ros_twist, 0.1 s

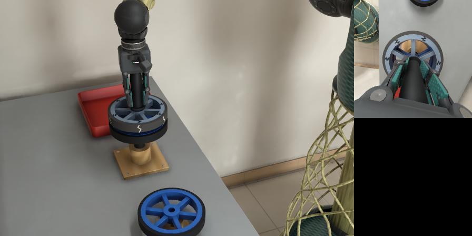R 620 -475 234, 0 0 -100, 85 -53 0, 29. Camera 1294 385 868, -58 -60 -55, -72 70 0

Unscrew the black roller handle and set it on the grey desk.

twist: {linear: {x: -0.008, y: -0.005, z: 0.002}, angular: {x: -0.03, y: 0.00, z: 1.97}}
gripper: {position: 0.018}
